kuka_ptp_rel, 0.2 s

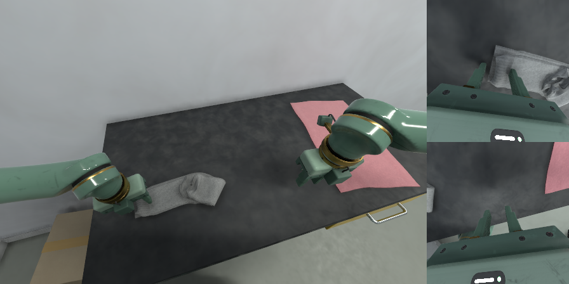R joints 99 62 -102 132 -130 94 33, 377 -242 952, 10 2 -100, 18 -98 0, 32. L joints 71 59 -93 132 -151 89 75, 353 216 857, 14 -6 -99, 40 -91 11, 51. Torso joints 329. Base. Head 0 49. Camera 147 0 1363, 66 0 -75, 0 -100 0

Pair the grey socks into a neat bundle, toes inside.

R: PTP_REL {A1 -0.04, A2 0.21, A3 -0.02, A4 -0.07, A5 0.06, A6 -0.15, A7 -0.20}
L: PTP_REL {A1 0.31, A2 -1.32, A3 0.08, A4 -0.41, A5 -0.11, A6 0.80, A7 0.15}
L: GRIP(45.3)
